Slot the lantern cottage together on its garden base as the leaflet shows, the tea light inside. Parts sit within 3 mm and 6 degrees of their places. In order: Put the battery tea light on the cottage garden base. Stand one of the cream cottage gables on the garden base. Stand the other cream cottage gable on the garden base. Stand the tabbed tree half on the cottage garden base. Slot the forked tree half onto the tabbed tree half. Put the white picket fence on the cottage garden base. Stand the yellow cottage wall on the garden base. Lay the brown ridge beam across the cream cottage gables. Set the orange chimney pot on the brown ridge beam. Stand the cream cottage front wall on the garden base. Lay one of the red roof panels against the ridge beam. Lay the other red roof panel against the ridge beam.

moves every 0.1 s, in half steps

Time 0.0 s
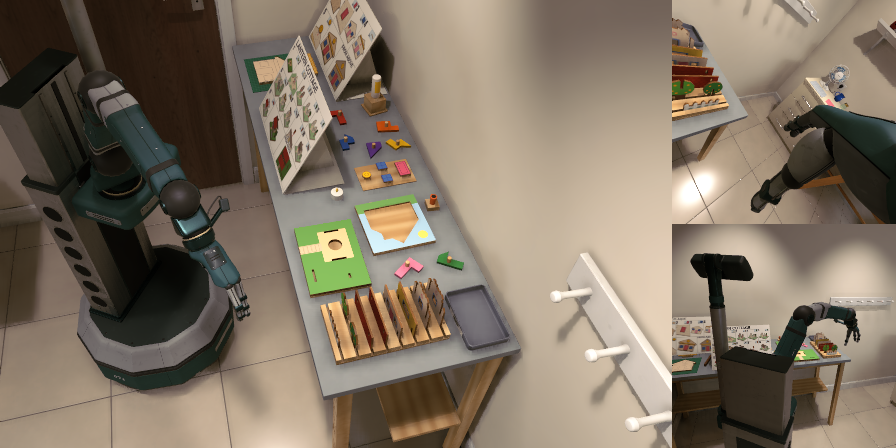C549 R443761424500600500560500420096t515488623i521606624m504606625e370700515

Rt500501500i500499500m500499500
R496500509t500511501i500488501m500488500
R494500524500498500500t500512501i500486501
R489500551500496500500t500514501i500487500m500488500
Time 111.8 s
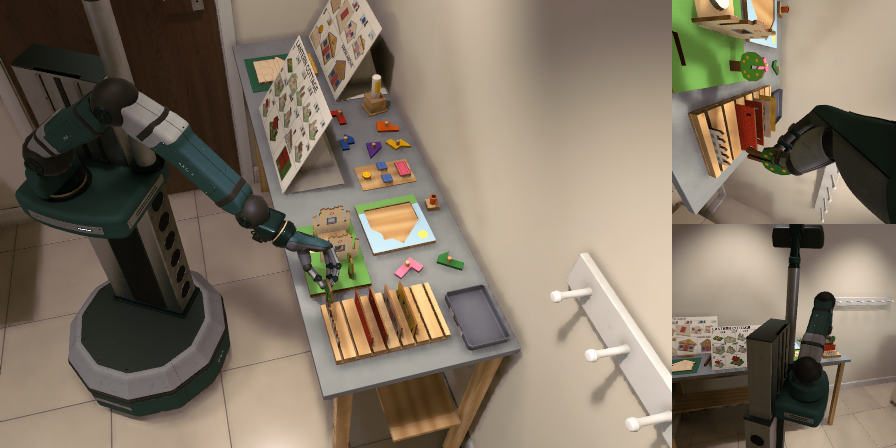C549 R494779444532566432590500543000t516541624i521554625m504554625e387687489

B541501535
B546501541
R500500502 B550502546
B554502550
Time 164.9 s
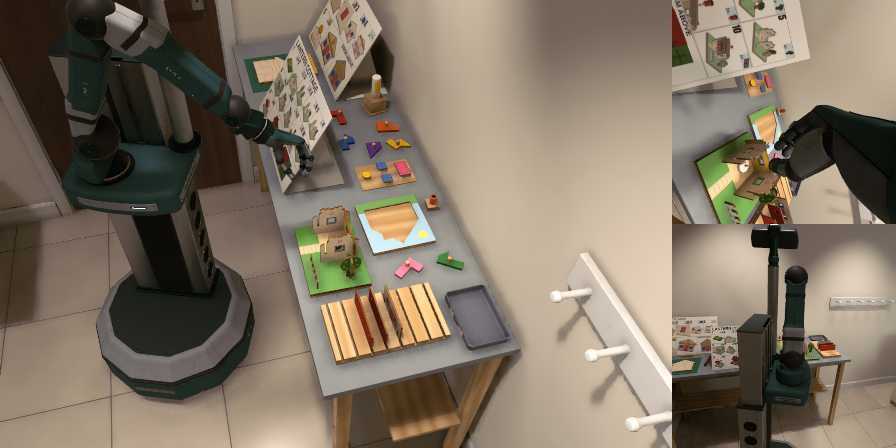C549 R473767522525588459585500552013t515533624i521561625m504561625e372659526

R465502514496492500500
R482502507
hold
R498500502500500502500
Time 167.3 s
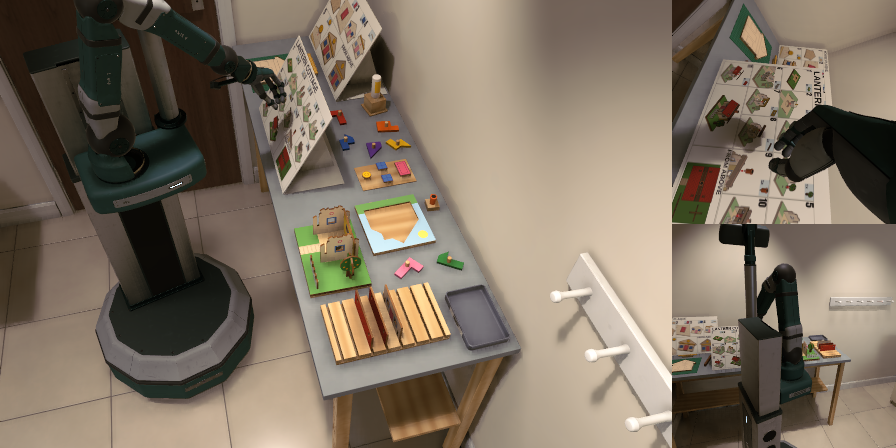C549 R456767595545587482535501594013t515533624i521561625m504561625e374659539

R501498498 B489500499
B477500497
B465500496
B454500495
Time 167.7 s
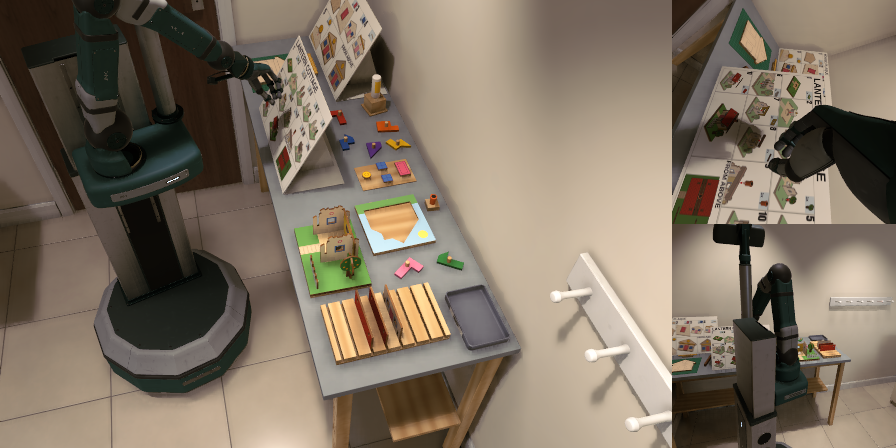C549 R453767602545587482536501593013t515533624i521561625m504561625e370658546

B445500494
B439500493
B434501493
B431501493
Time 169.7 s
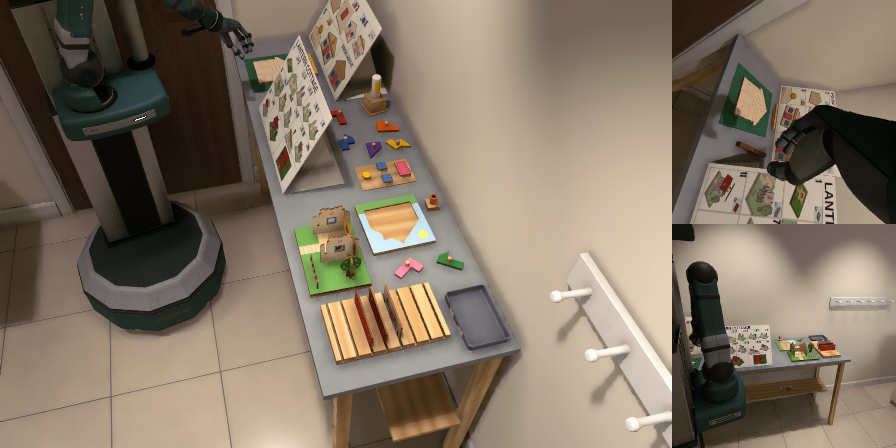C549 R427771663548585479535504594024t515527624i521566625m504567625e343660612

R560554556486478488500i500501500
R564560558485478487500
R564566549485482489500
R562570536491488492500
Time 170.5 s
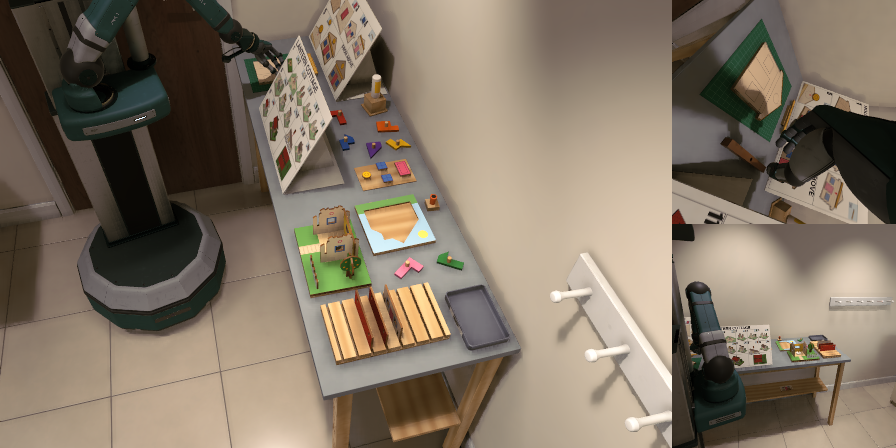C549 R452798676559577476522514597026t515526624i521567625m504568625e372681631

R530562492
R521554491501504498500
R513540494
R507526495
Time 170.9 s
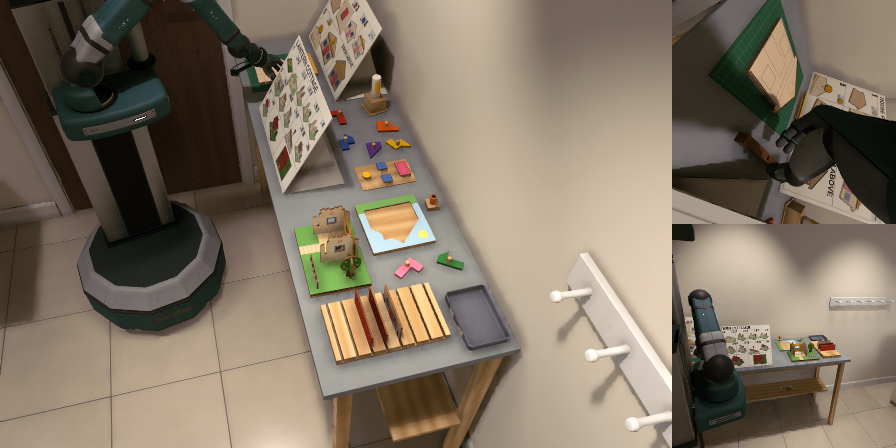C549 R457809674559577474524513596026t515526624i521567625m504568625e380690633

R504512498
R500504500500500500500
hold
hold
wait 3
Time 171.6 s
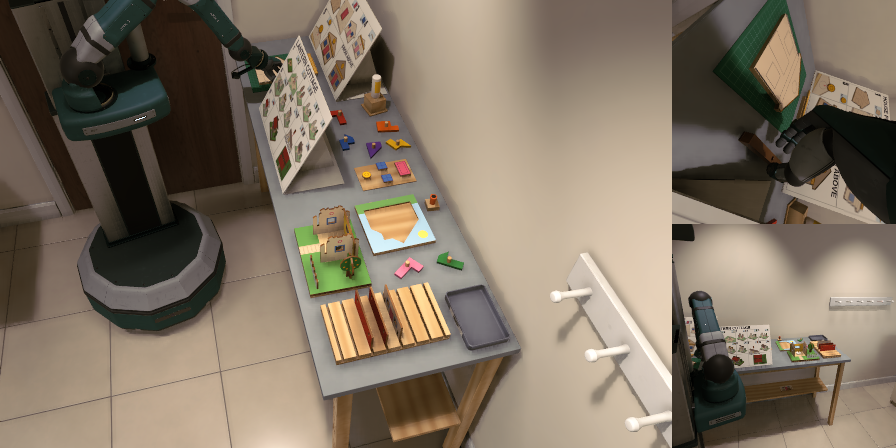C549 R458811674559577474524513596026t515526624i521567625m504568625e381691634

R501508498
R501518498
R501526498
R499528497
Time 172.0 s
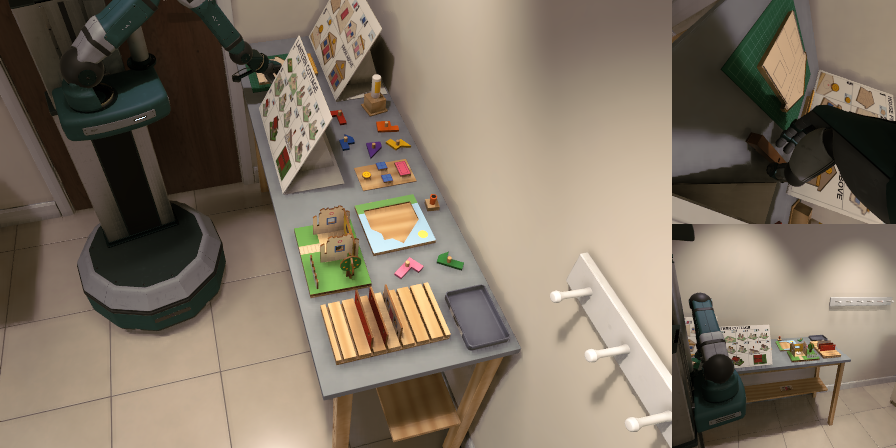C549 R458815674559577474525513596026t515526624i521567625m504568625e382693634

R498520499
R500514500
R500506500
hold
Ri501502500
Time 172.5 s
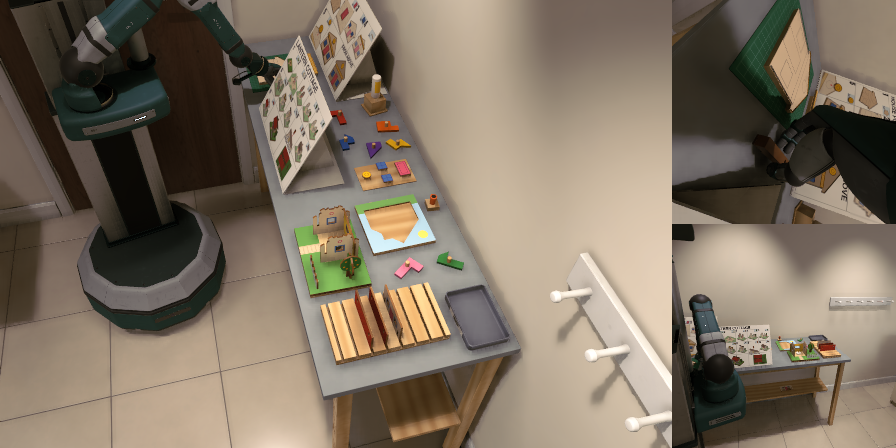C549 R458817674559577474525513596025t515526624i521566625m504568625e383695635

hold
Rt500504500i501497500m500495500
Ri500498501
Ri500497500m500495500
Rt500503500i500496500m500495500
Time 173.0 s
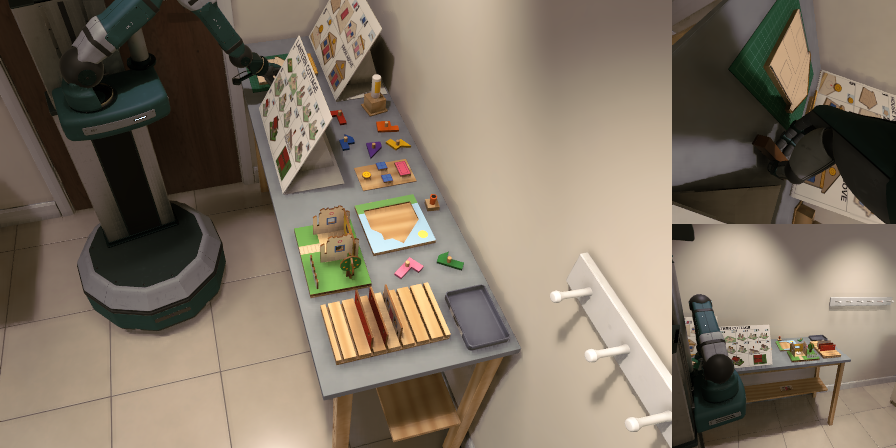C549 R458817674559577475525513596018t515530624i520564625m504562625e383695635

Rt500503500i501495500m500495500
Rt500501500m501500500
Rt500498500i501495500m500501500
Ri500495500
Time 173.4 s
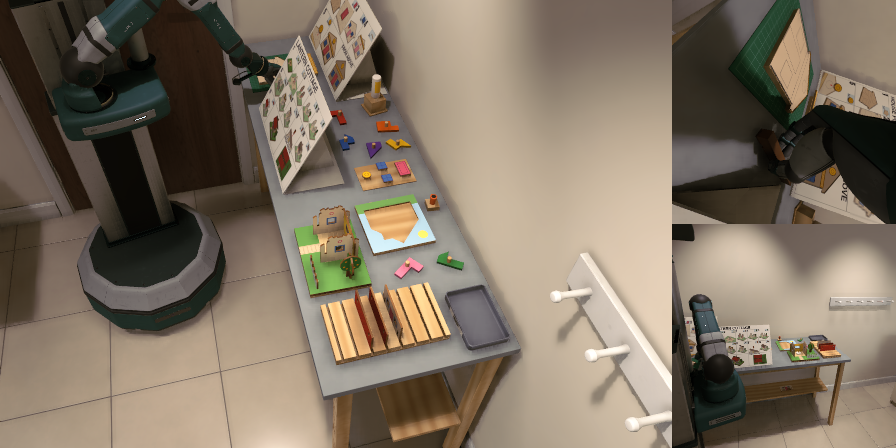C549 R458817674559577475525513596015t515530624i521559625m504561625e383695635

Ri500495500m500501500
Ri500495500
R499502497t500501500i500497500m500499500
R500490500t501514496i500492496m500495498
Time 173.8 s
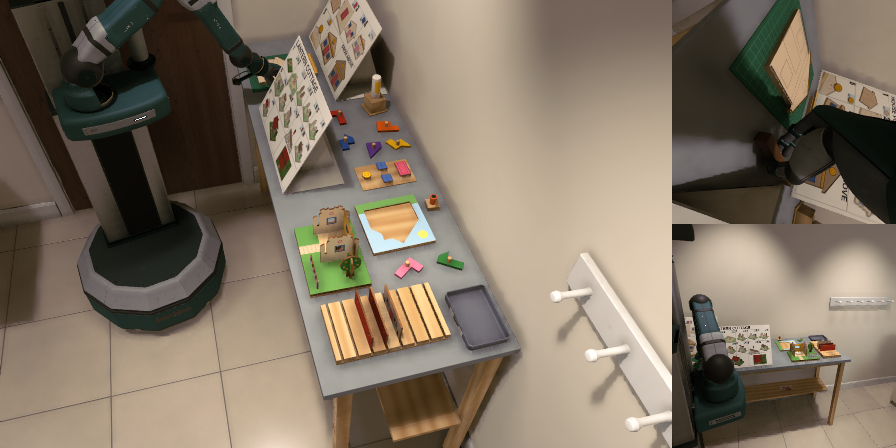C549 R458817674559577474525513596014t515528624i521555626m504561625e383695635

R499476502t503527490i499484492m500491496
R491460504t504530488i499482491m500491496
R481454505500498500500t504522493i498484493m500495498
R467440509500496500500i501482492
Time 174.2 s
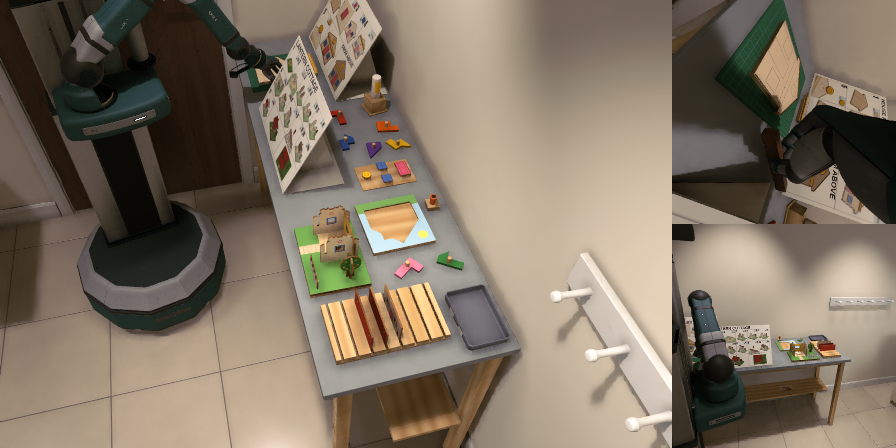C549 R455809675559577475523513596007t514533623i518556625m504556623e380690634

R455430511500494500500t504521492
R445422507500492500500t503522491i499481491
R439418502499492502500t506522490i492481490m501495498
R433414492499494502500t509522490i490480489m501494497
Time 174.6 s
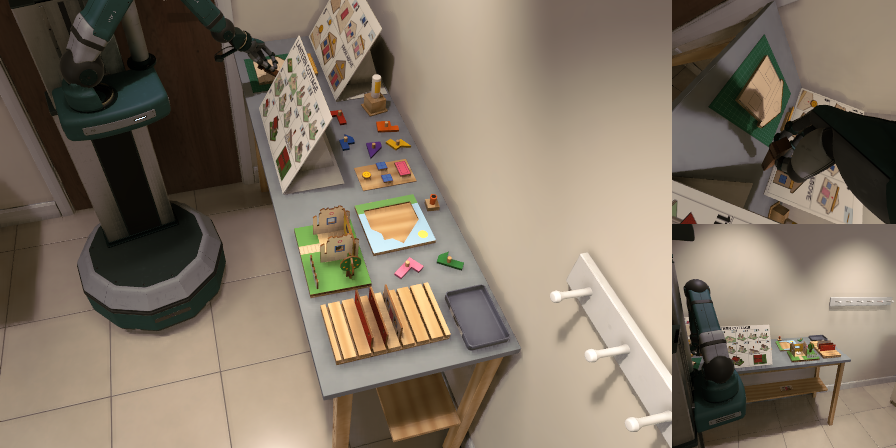C549 R443793676560577478518513597000t509540621i526554625m504554623e368677630

R431414483500496500500t512523490i491478488m501493497
R431416479500496500500i494476487
R436420479499496502500t514524489m500494497
R444432481499496502500
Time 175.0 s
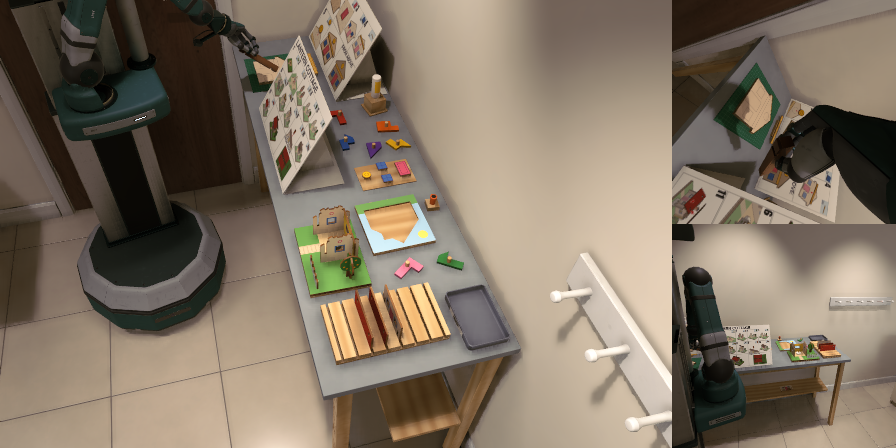C549 R429775672561577481515513598001t508538622i523555625m504553622e351665620

R456446484t516525488
R471464490500498500500
R485478494
R493492496t515520492i497477489m500498499
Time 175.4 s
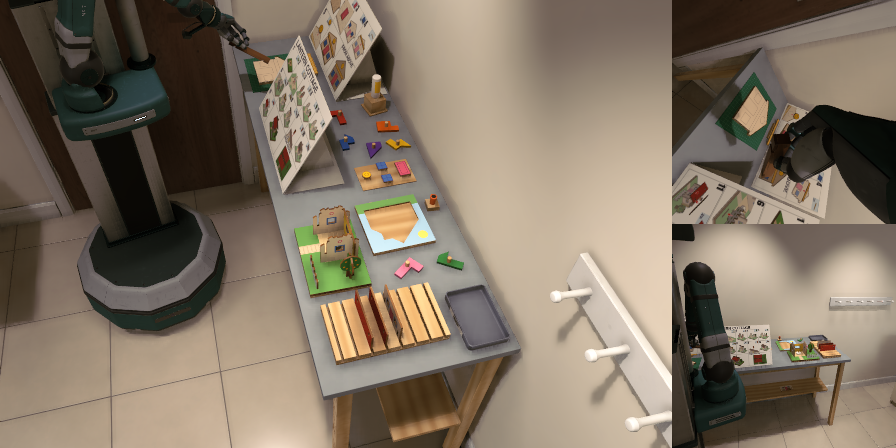C549 R424769670561577482514513598001t511537622i522556626m504552622e342660613

Rt515517494i497479490m501500500
R500500500t514517493m500501500
Rt512514495i498480491m500502501
Rt503512495i498483492m500503501
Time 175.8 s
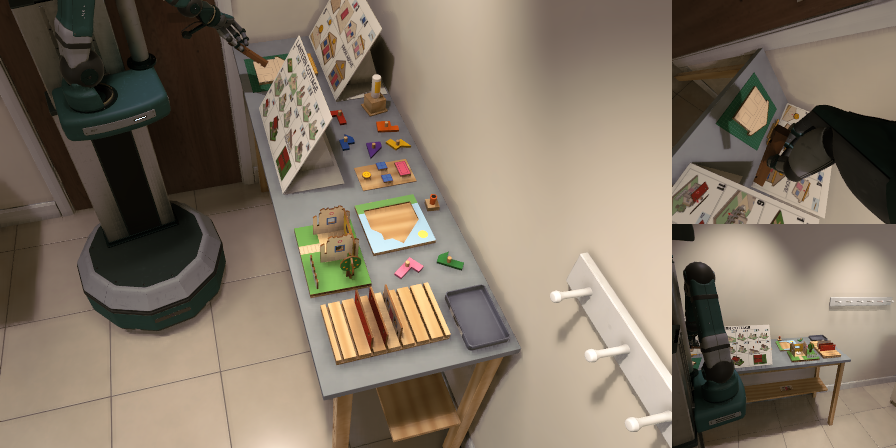C549 R424769670561577481514513598006t520534624i520557626m504553622e341660613

Rt498514495m500502501
Rt493515495i500485494
Rt493516494i501485494
hold
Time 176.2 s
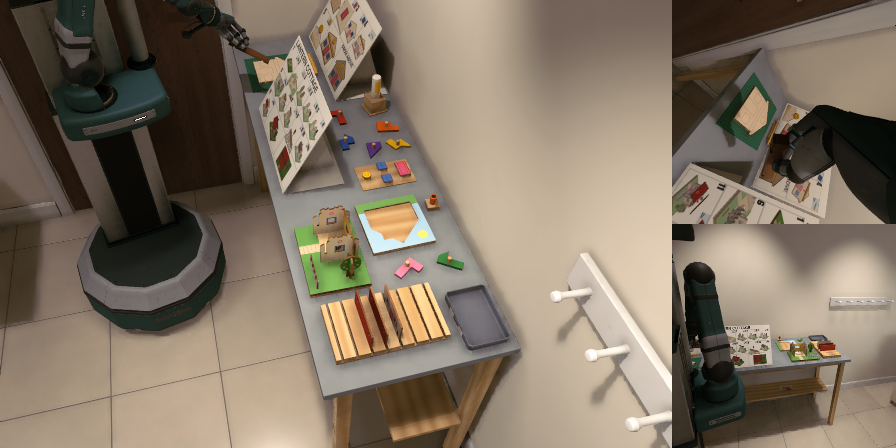C549 R424769670561577481514513598005t509535622i520555625m504554623e341660613

Rt503514495
hold
hold
hold
hold
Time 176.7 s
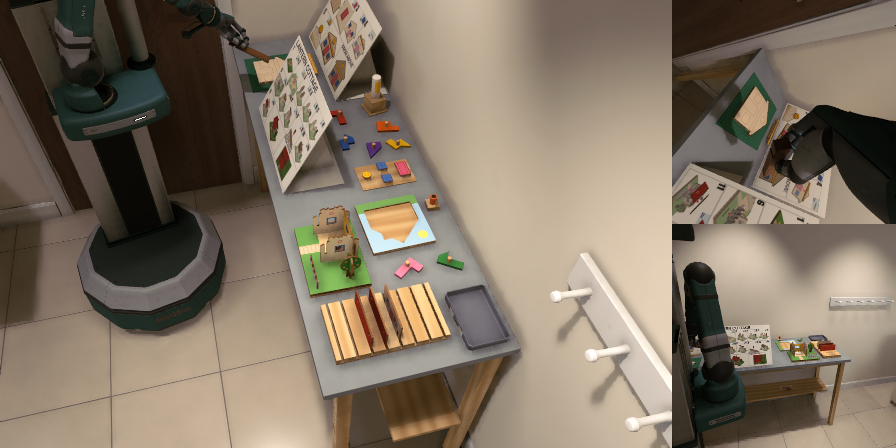C549 R424769670561577481514513598004t507536622i521555625m504554623e341660613

R500508500504500498500
R503518499508502493500
R504532498514504487500
R505544496521506484500
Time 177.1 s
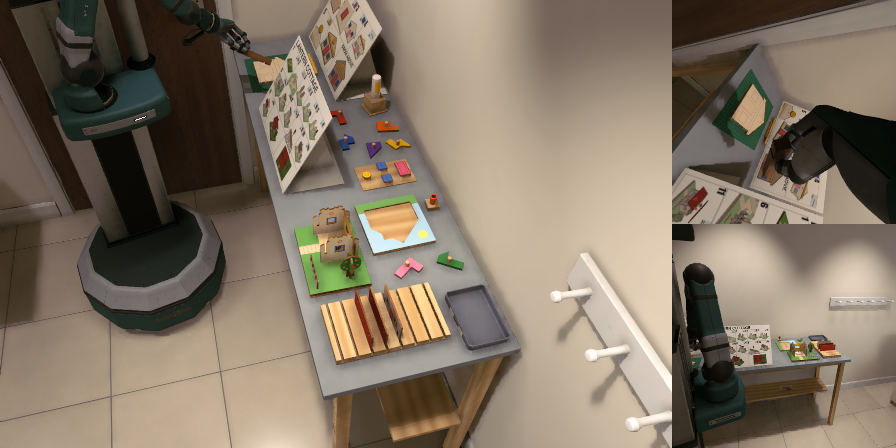C549 R425773670566574485516505599004t507536622i521555625m504554623e344661615

R505554496525508480500
R506560494528508479500
R506564494529508478500
R506562497530506476500
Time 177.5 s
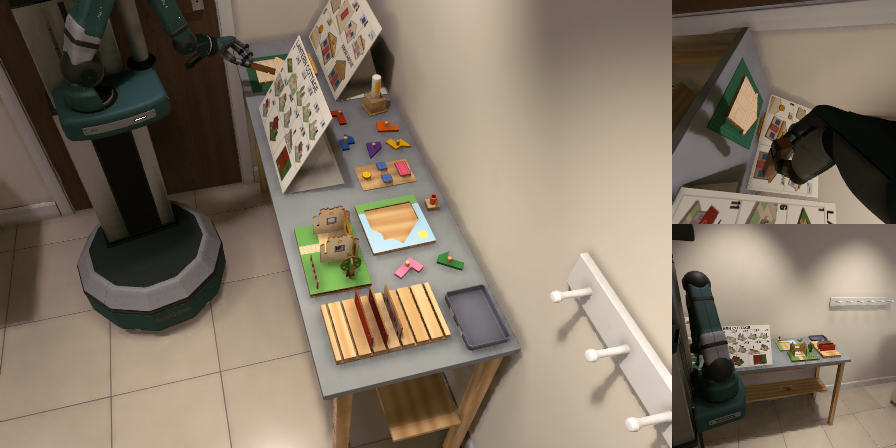C549 R426786670575566495521482596004t507536622i521555625m504554623e357668624

R505562496530506476500
R507564495530506476500
R507564495530506476500
R507564495529504478500
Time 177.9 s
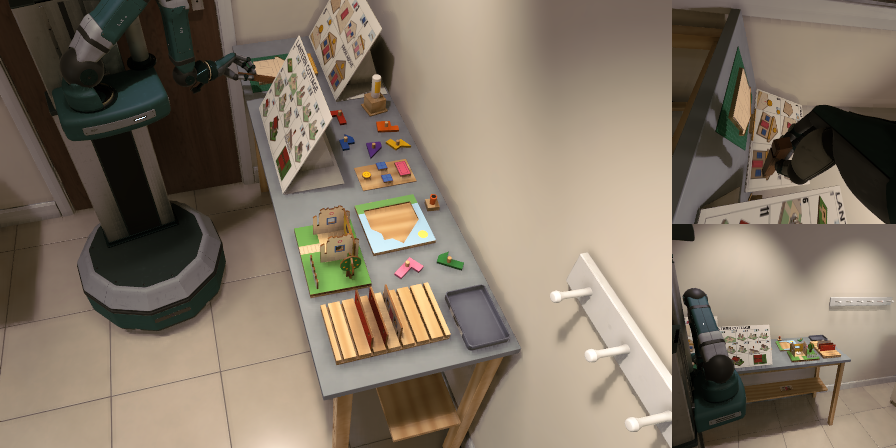C549 R428798669585553505521459589004t507536622i521555625m504554623e375688636

R505564496524502479500
R502564497518502485500
R501558498512500491500
R501550498505500496500
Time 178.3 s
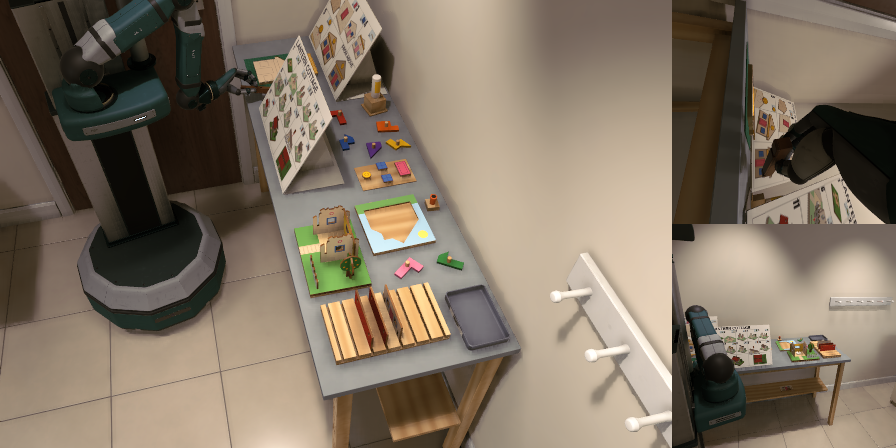C549 R429810669589544509517447583003t507536622i521555625m504554623e387709643

R500538500
R500526500
R500512500
R500504500
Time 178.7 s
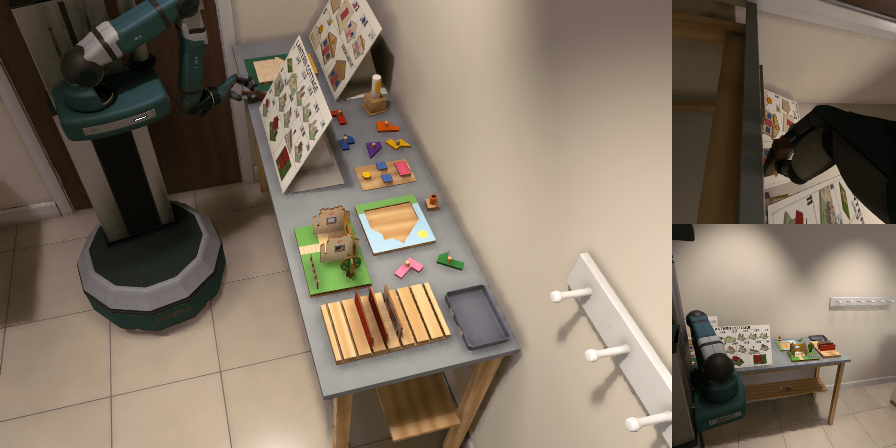C549 R429815669589544509517447583003t507536622i521555625m504554623e389716645

hold
hold
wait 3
R498502499501500498500
R498508499
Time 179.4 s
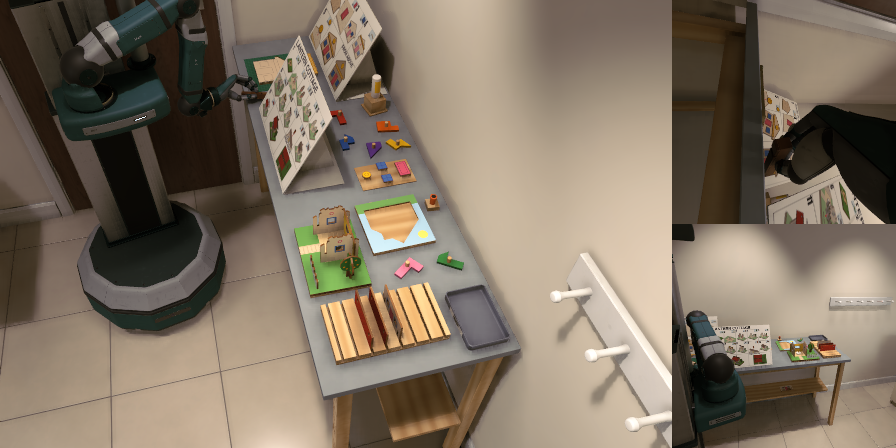C549 R429815669590543509517447583003t507536622i521555625m504554623e389716645

R500510500500500496500
R500510500500500496500
R498510499500500496500
hold
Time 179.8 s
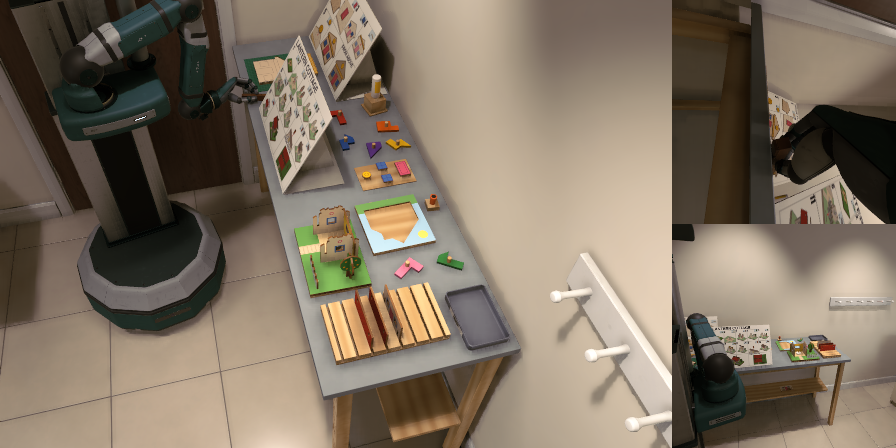C549 R429817669591540509515446583004t507536622i521555625m504555623e390720646

hold
hold
Rt511498501i499508500m500509499
Rt513498501i498508500m501509499
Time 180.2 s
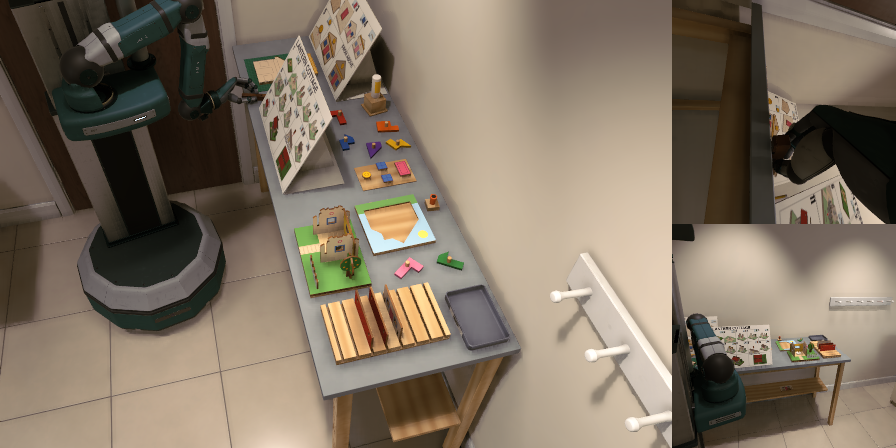C549 R429817669591540509515446583010t512534622i520559625m504559622e390721646

Rt512498501i498508500m500509499
Rt509499500i498508499m500507500
Rt506499501i500508499
Rt504499501i502504500m500502501
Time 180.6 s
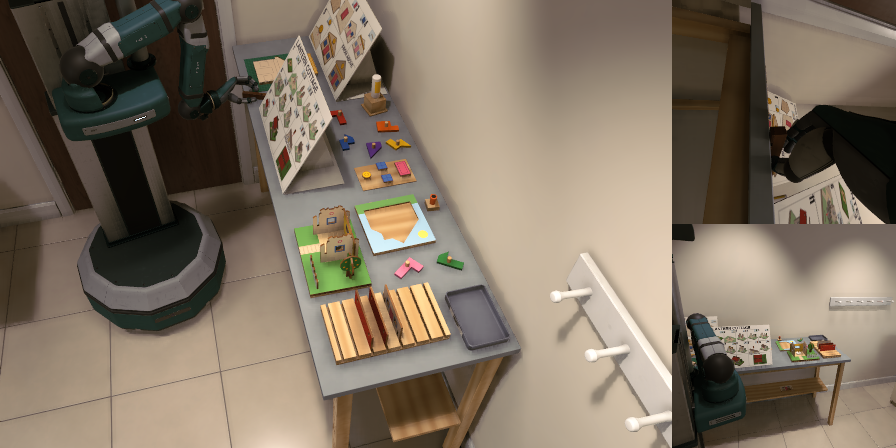C549 R429817668591540509515447583019t519534623i519569624m505568622e390720646

Rt501499501i502500501
Rt499499500
Rt498499500
R502502501t496500500
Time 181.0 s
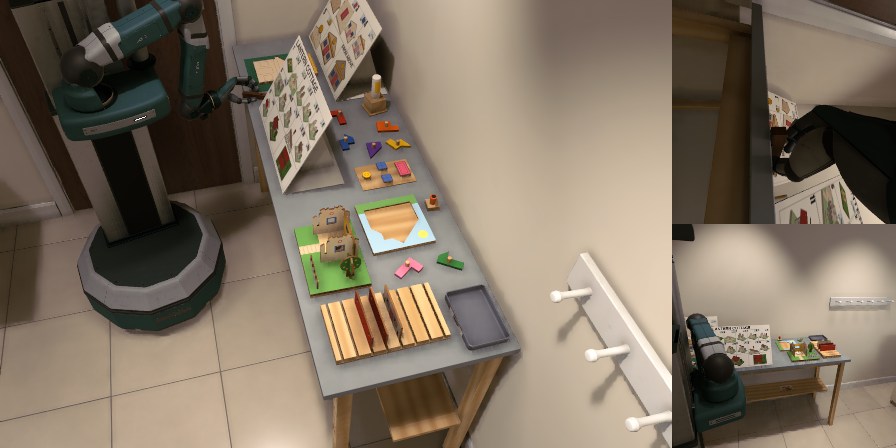C549 R429817669591541509515447583018t517535623i520568625m505568623e390721646

Rt496500500
Rt496500500
R500496500
R500484500
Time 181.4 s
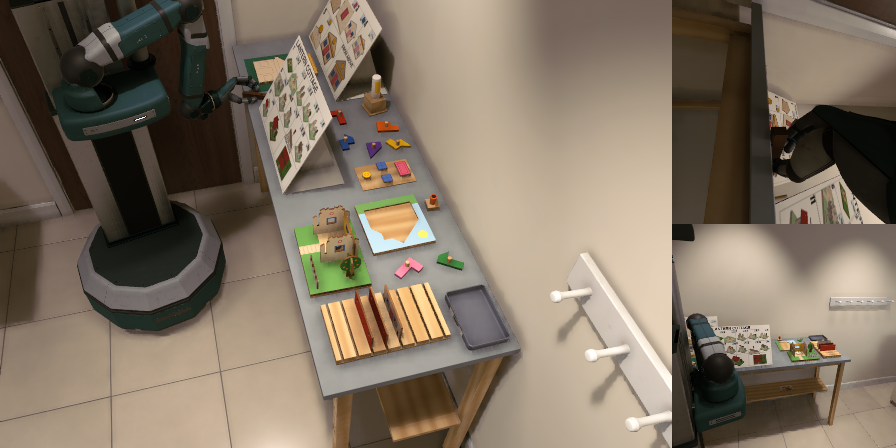C549 R429817669591541509515447583018t512535623i520568625m505568623e390720646

R500470500499500502500
R507452504495500504500m500500502
R516446509492500509500i501499500
R531454518487500518500
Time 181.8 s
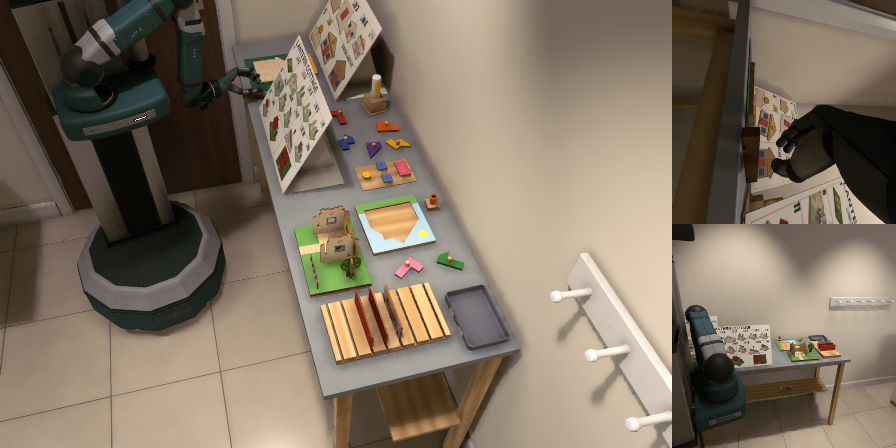C549 R431808670589545507518451585018t512534623i521567625m505568624e386709643

R542466527483500525500
R548476530481500528500m500500501
R546480529481502528500
R539482525485502526500
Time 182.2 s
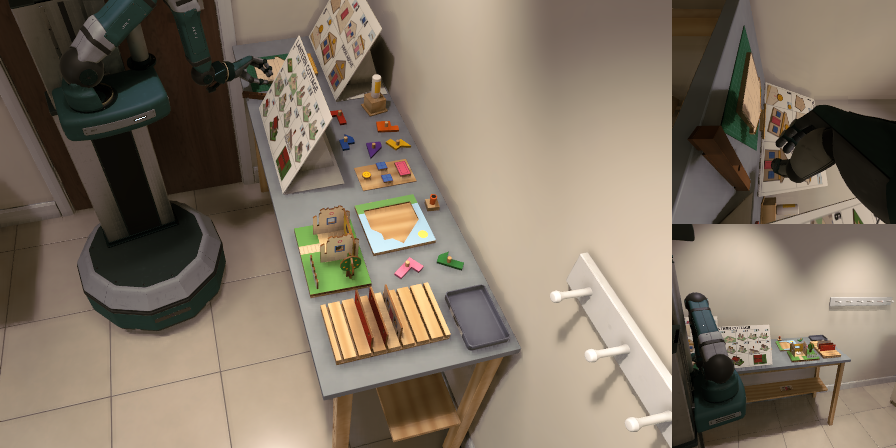C549 R441804676579562500526466590018t512534623i521567625m505568625e379693638

R530486520488500521500
R520490514491500516500
R511494509494500510500
hold
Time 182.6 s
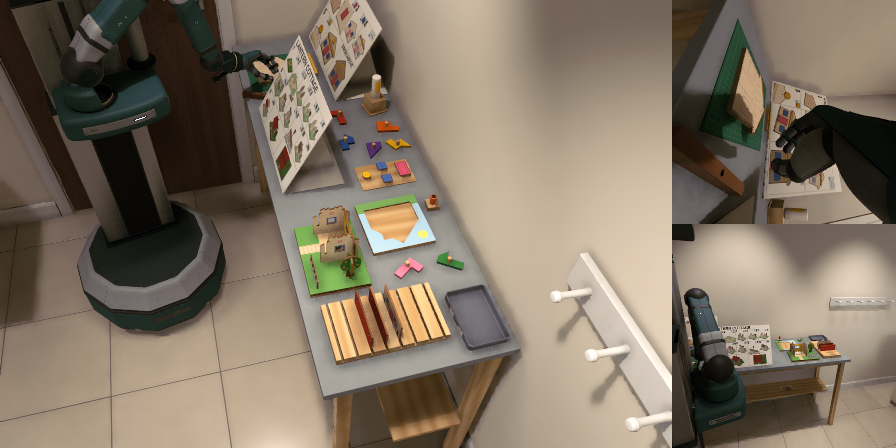C549 R444802678572569496530474592018t512534623i521567625m505568625e376688635

hold
R500500500
hold
B501500501
B509500509
B524501525
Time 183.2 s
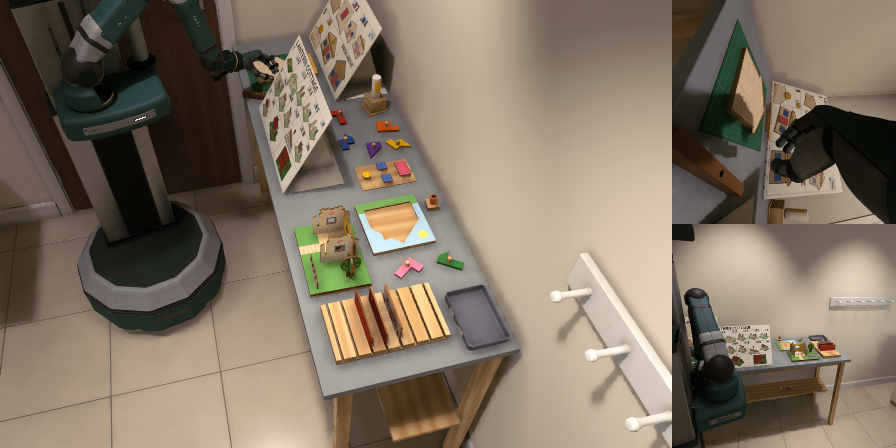C549 R444802678572569496529475592018t512534623i521567625m505568625e376687635

R501500498 B540502542
R501500498 B550502552
R499500502 B552502552
B544502546
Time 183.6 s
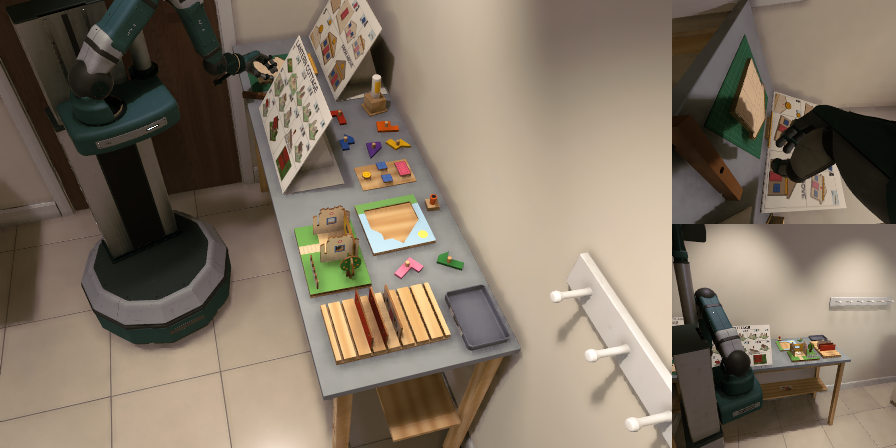C549 R444802678572569506516474595018t512534623i521567625m505568625e382687627

B530501533
R499500502 B513500514
R500500500
hold
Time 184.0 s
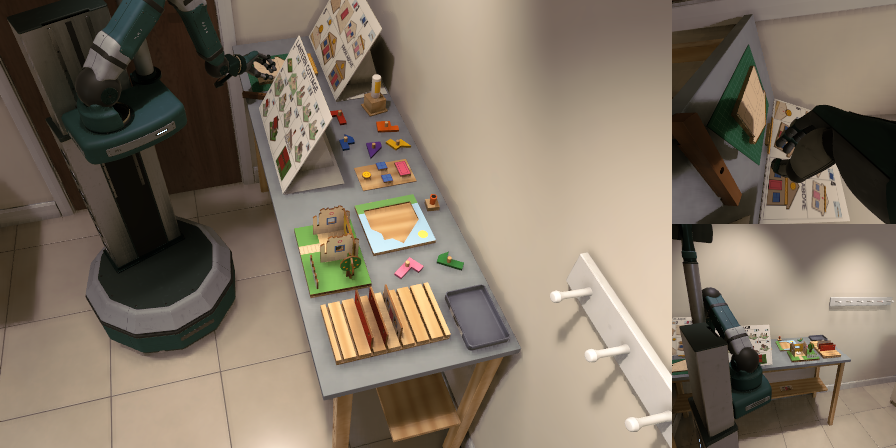C549 R443802679572569510511474596018t512534623i521567625m505568625e385687624

hold
hold
hold
Rt501497500m500499500
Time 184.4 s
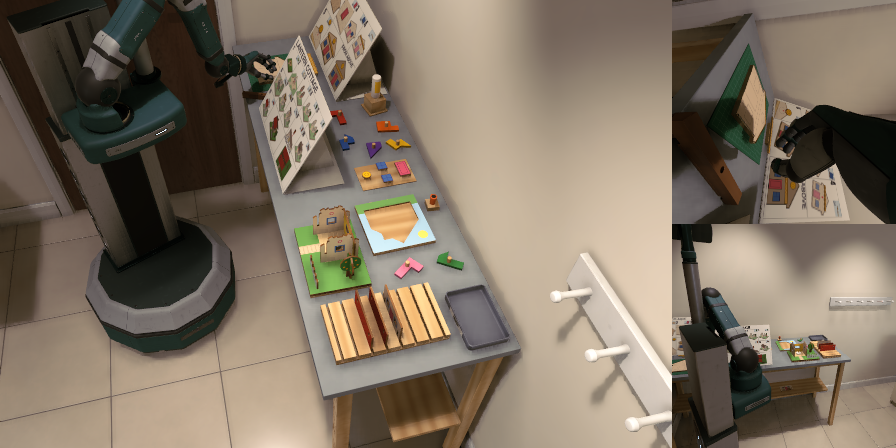C549 R443802679572569510511474596018t512534623i521567625m505568625e385687624

R495504496497500503500t503492501
R491508489493500508500
R485514484487500512500
R480520480483500517500
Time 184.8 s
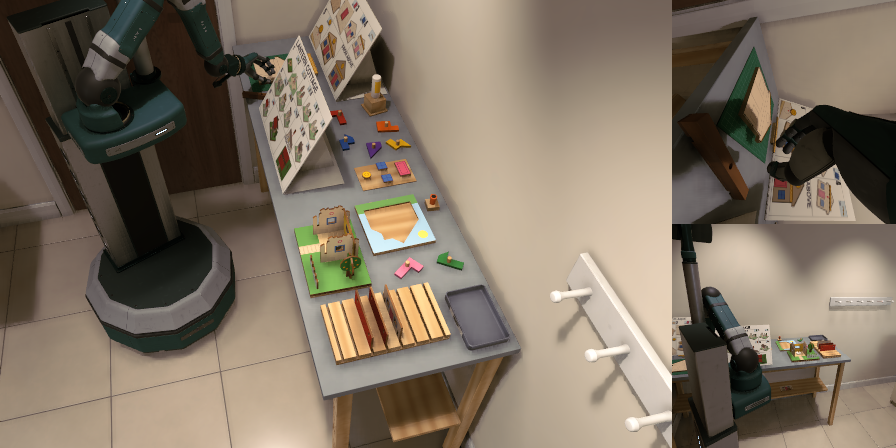C549 R441804677568573507512480597024t515527624i521567625m505567625e384686623

R476524476481500518500
R476524476480500520500
R479520479483500517500
R483514483487500515500
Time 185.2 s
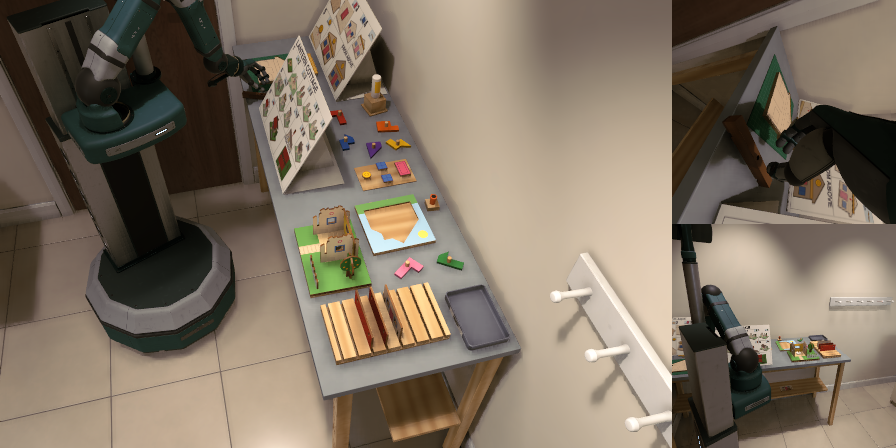C549 R436810672558581497514494599025t515527624i521567625m505567625e382684621

R488510489491502511500
R494508495493500508500
R497504497
hold
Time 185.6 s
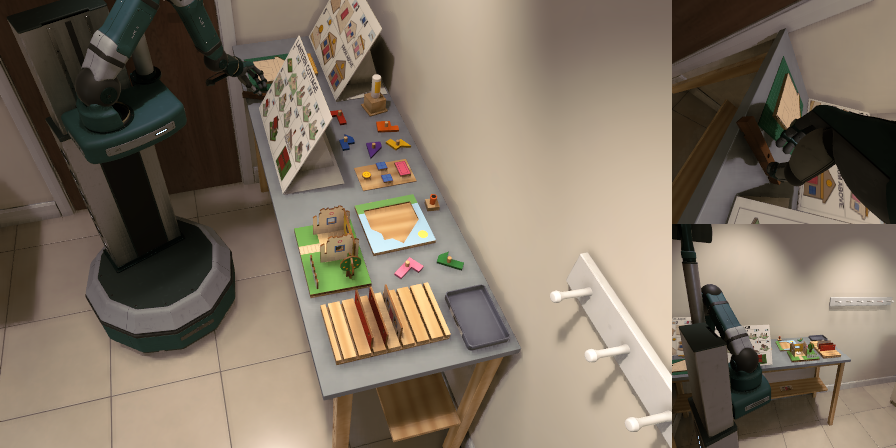C549 R434811670554584492514500599025t515527624i521567625m505567625e382683621

hold
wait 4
R500510500
R501520498502502501500
R501526498
